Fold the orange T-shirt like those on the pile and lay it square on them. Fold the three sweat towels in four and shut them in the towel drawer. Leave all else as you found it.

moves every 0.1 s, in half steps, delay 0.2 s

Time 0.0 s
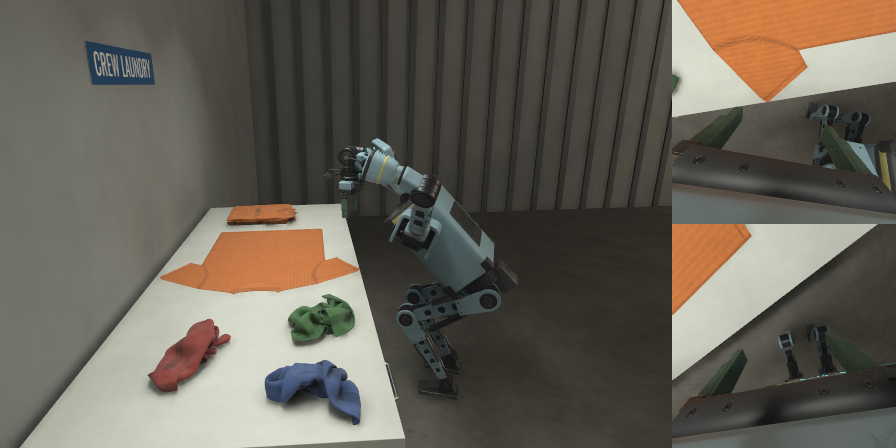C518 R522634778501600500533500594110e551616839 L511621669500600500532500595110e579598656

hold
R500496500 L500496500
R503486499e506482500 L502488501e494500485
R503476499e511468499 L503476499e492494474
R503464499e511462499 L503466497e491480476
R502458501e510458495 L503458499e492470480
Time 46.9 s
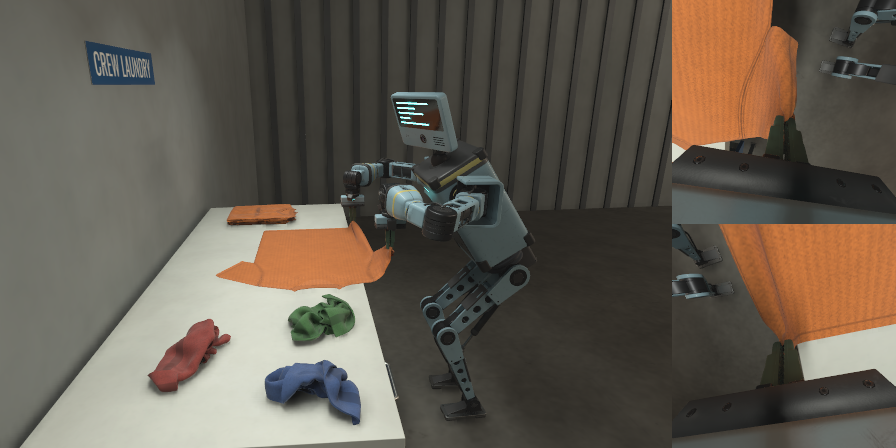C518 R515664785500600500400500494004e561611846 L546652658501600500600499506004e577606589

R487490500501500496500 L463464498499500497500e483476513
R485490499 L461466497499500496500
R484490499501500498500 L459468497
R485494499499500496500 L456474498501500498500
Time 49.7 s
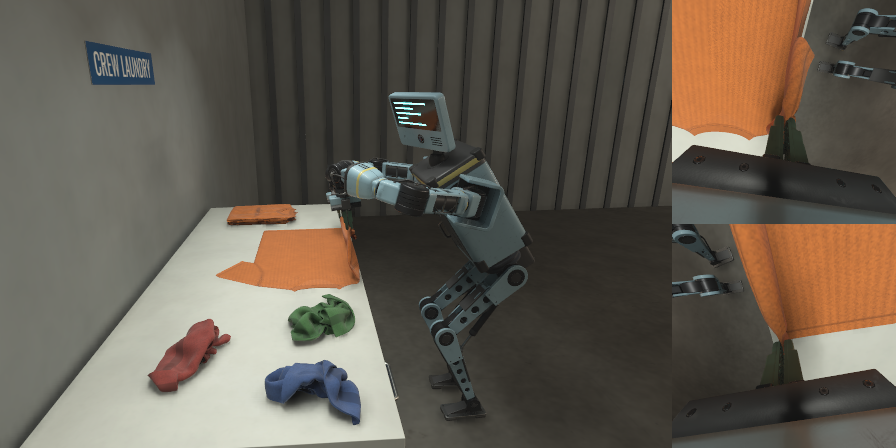C518 R502659784514599501401514494004e549609838 L509633655514599501599486506004e558593604

R523500501 L523500501 B512500500
R525500500e509494510 L523500501 B512500500
R527500503e513492513 L527500503 B513500500
R528500503 L529500501 B514500500
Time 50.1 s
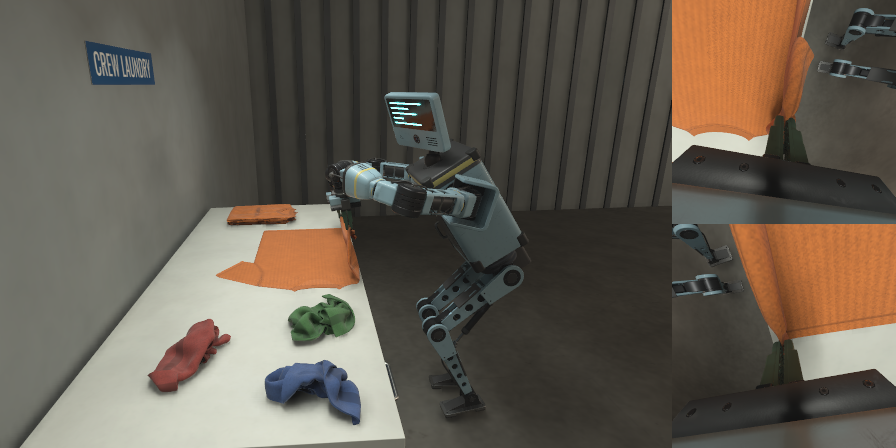C518 R502659784514599501401514494004e546609840 L509633655514599501599486506004e555593601

R529502501 L529500501 B514500499
R529500501 L529500501 B515500499
R533498503 L531500502 B516500500
R533500503 L533500503 B516500500
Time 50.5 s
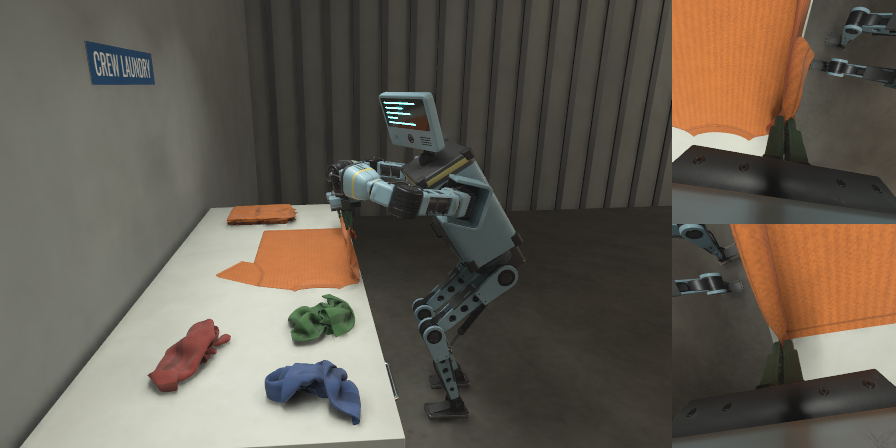C518 R502659784513599501401513494004e543609843 L509633656514599501599486506004e551593598

R531500502 L533500503 B516500500
R533500503 L534500501 B516500500
R533500503 L532500500 B517500500
R533500503 L531500502 B517500500
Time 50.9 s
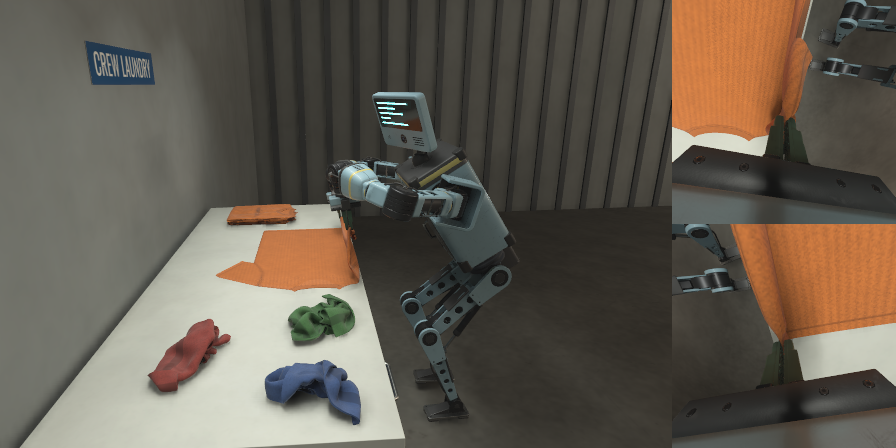C518 R502659784513599501401513494004e540609846 L510633656514599501599486506004e547593595

R533500503 L531500502e514496490 B516500500
R533500503e515496511 L533500503e517492489 B516500500
R531498502 L533498503 B516500500
R529500501 L531498502 B515501500
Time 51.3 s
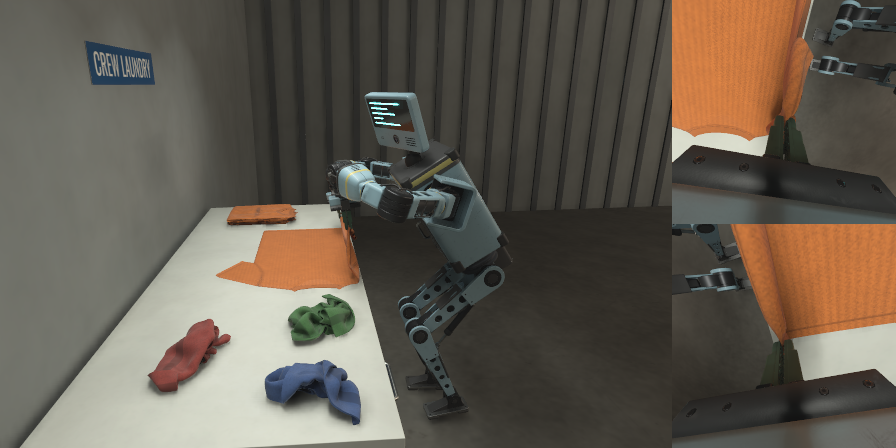C518 R502660784514599501401514494004e536609848 L509633656514599501599486506004e543593592

R529502501499500497500 L527500501 B514501500
R529500501 L527500501 B514500500
R527500503 L527500503 B513500500
R524500504 L524500504 B512500499
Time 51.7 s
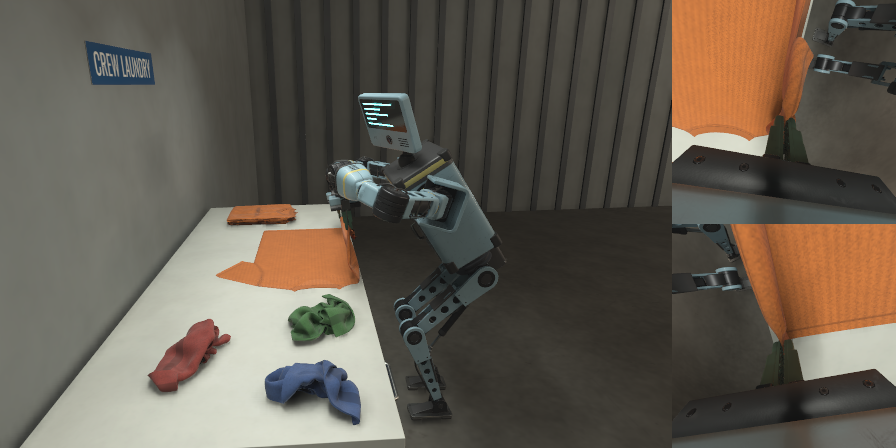C518 R502659784514599501401514494004e533609850 L509633655514599501599486506004e539593589

R523500501 L523498501 B511500499
R521500501 L521498501 B510500500
R517500499 L517500499 B509500500
R515500501 L515500501 B508500500
